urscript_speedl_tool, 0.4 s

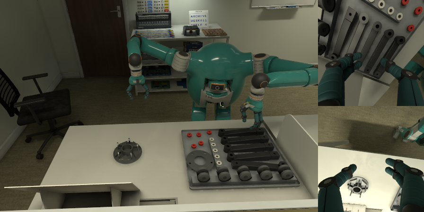R -144 681 1099, 0 100 -1, 98 1 21, 67, tips 0 -43 145, 12 41 147, -12 42 147. L 428 690 839, 0 100 0, -42 0 91, 42, tips 0 30 146, 12 -29 147, -12 -29 147. Base. Camera 872, -2 56 83, 100 3 0

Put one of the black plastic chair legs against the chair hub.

speedl(in_tool([0.009, 0.005, -0.003, 0.00, 0.00, 0.00]), a=5) # right
rq_move(119) # right
set_thumb([0.000, 0.000, 0.000]) # right
set_index([0.000, 0.000, 0.000]) # right
set_middle([0.000, 0.000, 0.000]) # right
speedl(in_tool([-0.041, -0.045, 0.152, 0.02, 0.00, 0.67]), a=5) # left
rq_move(169) # left
set_thumb([0.000, 0.000, 0.000]) # left
set_index([0.000, 0.000, 0.000]) # left
set_middle([0.000, 0.000, 0.000]) # left
set_base([0.000, 0.000, 0.000])
